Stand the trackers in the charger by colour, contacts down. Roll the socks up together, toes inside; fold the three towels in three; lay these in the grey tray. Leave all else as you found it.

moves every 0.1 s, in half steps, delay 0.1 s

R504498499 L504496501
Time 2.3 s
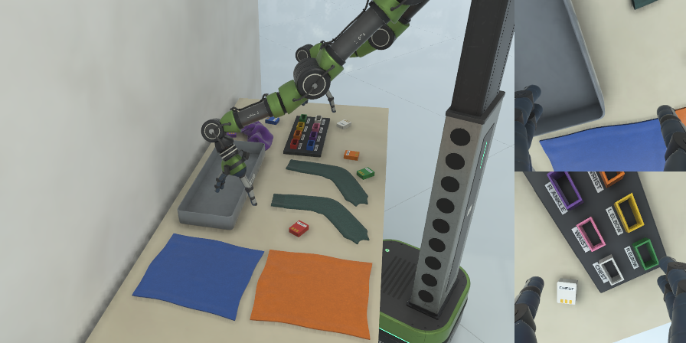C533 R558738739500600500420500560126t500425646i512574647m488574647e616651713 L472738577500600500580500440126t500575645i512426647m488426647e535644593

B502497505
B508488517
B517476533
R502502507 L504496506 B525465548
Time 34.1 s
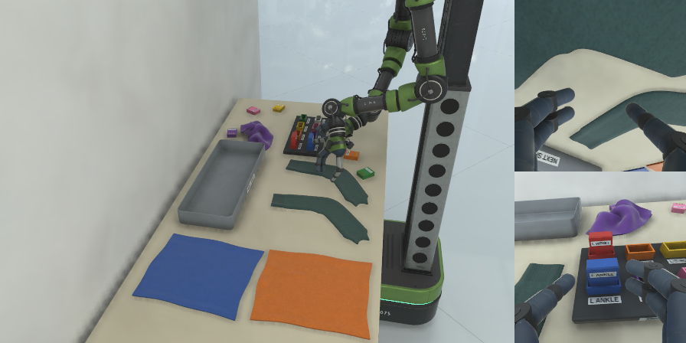C533 R554747688412542522523497597058t500462646i512537646m488536647e642669749 L554751624472595486547500412057t500538645i512463647m488463646e636665622

R555474484474482483500
R544484487472482476500
R538490487471484472500
R533494490472488468500
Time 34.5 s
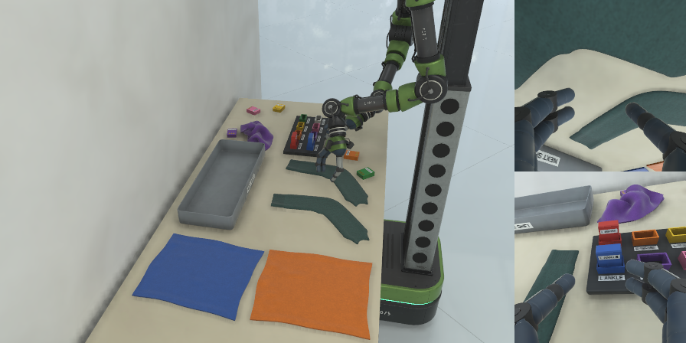C533 R563743686416553507514509599058t500462646i512537646m488536647e647666759 L554751624472595486547500412057t500538645i512463647m488463646e636665622

R531498489473490466500
R528500490476492465500
R525502493478494465500
R519500493483496474500
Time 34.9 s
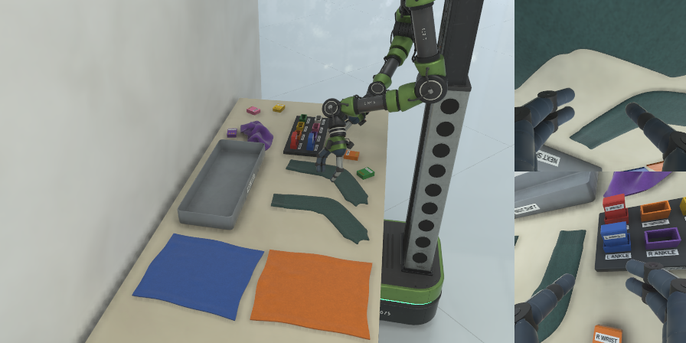C533 R568743683427568494512521597058t500462646i512537646m488536647e653664764 L554751624472595486547500412057t500538645i512463647m488463646e636665622

hold
hold
hold
hold
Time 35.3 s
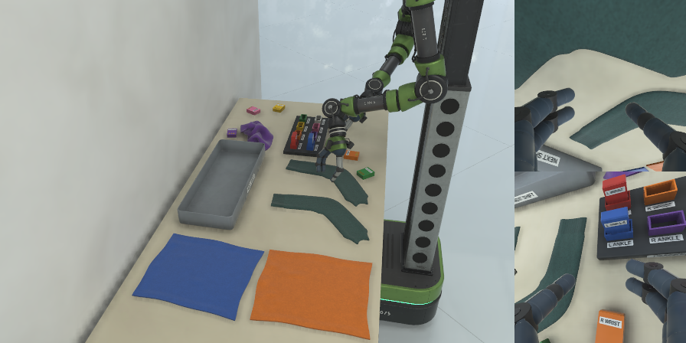C533 R570744683434574489512526596058t500462646i512537646m488536647e656664764 L554751624472595486547500412057t500538645i512463647m488463646e636665622

hold
hold
hold
R501500498
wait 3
Rt500503500i500497500m500496500
Rt500505500i500495500m500495500
Rt500505500m500495500
Rt500505500i500495500m500494500
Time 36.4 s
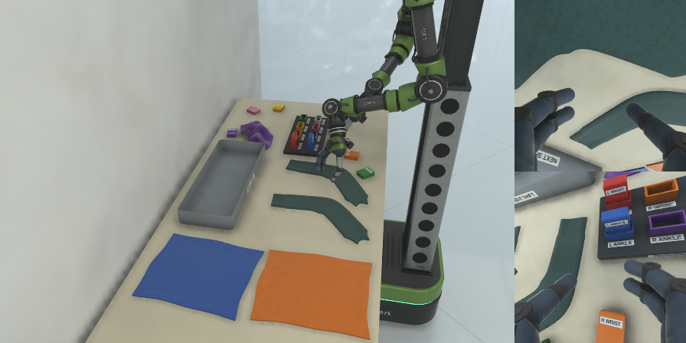C533 R570744683434574489512526596051t500465646i512534647m488533647e656664764 L554751624472595486547500412057t500538645i512463647m488463646e636665622

Rt500505500i500495500m500494500
Rt500505500i500495500m500494500
Rt500505500i500495500m500494500
Rt500505500i500495500m500494500
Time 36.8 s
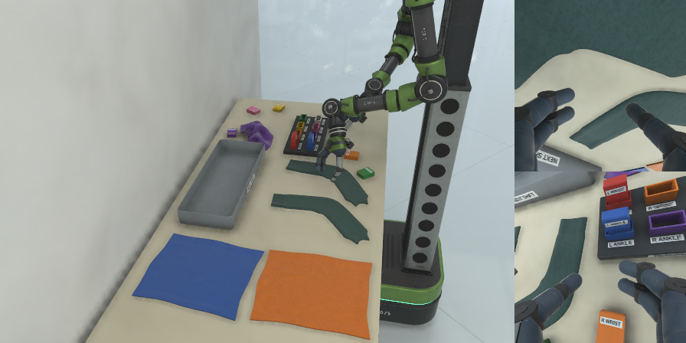C533 R570744683434574489512526596040t500471646i512529647m488527647e656664764 L554751624472595486547500412057t500538645i512463647m488463646e636665622

Rt500505500i500495500m500494500
Rt500505500i500495500m500494500
Rt500505500i500495500m500494500
Rt500505500i500495500m500494500
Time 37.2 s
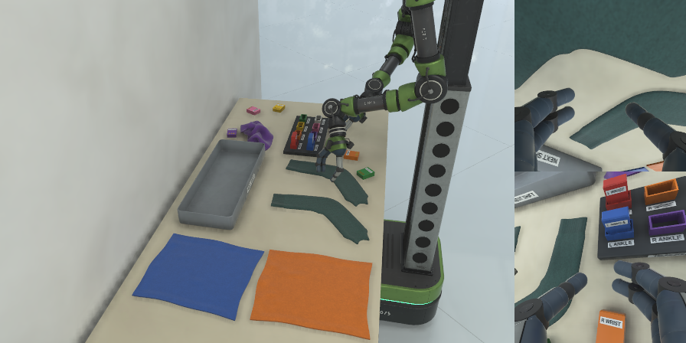C533 R570744683434574489512526596027t500477646i512523647m488520647e656664764 L554751624472595486547500412057t500538645i512463647m488463646e636665622

Rt500505500i500495500m500494500
Rt500505500i500495500m500494500
Rt500505500i500495500m500494500
Rt500505500i500495500m500494500
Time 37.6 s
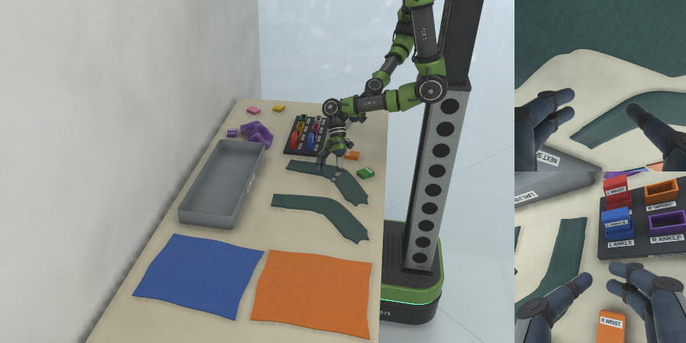C533 R570744683434574489512526596015t500483646i512517647m488513647e656664764 L554751624472595486547500412057t500538645i512463647m488463646e636665622

Rt500505500i500495500m500494500
Rt500505500i500495500m500494499
Rt500505500i500495500
Rt500505500i500495500
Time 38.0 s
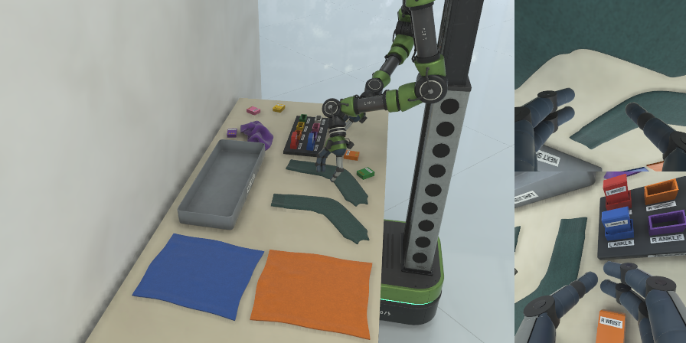C533 R570744683434574489512526596003t500489646i512512647m488506647e656664764 L554751624472595486547500412057t500538645i512463647m488463646e636665622

Rt500505500i500495500
Ri500495500m500499500
Rt500504498i500497499m500497499
Rt500509495i500494497m500493497
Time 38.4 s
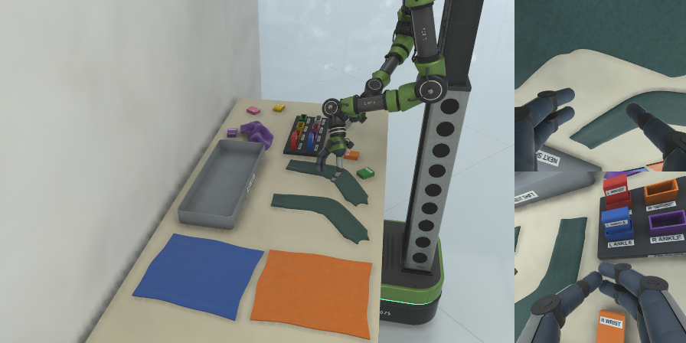C533 R570744683434574489512526596000t500494646i512506647m488505647e656664764 L554751624472595486547500412057t500538645i512463647m488463646e636665622

Rt500513493i500491495m500490495
Rt500510496i500493497m500492497
Rt500502500i500499500m500497500
R503500499t500498501i500502501m500501500
R509500497499496497500t500486502i500513502m500512501
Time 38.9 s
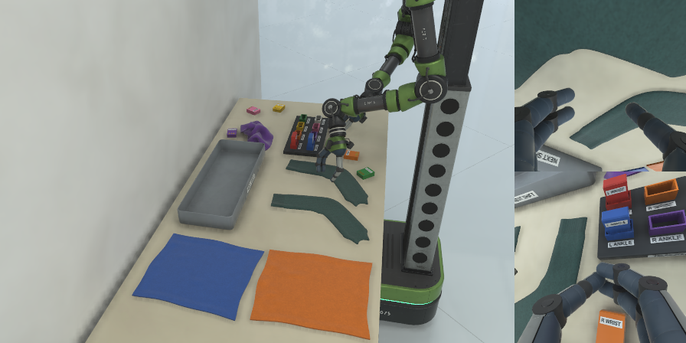C533 R570744683434574489512526596000t500496645i512505646m488504647e656664764 L554751624472595486547500412057t500538645i512463647m488463646e636665622

R516502495497494495500t500475501i500524501m500526500
R523502493495494490500t500469500i500529500m500530500
R526504492493494483500m500523499
R524506491490494478500
